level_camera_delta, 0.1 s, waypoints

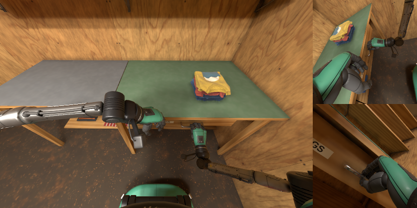R 232 602 356, 2 48 88, -1 -88 48, 0, tips 15 38 124, 21 51 124, 4 50 125, -13 53 121, -28 53 110. L -8 392 211, 0 100 0, -85 0 -53, 29, tips 15 -25 124, 21 -69 125, 4 -69 125, -12 -69 121, -28 -71 109. Base. Head 0 40. Camera 1293, 0 74 68, 100 0 0

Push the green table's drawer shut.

R499500507498500503500t502525489i499493497m500498499r501497498l503492497 L500500500499501500501t500501501i500500500m500500500r499500500l500500500 B499500500 E504501
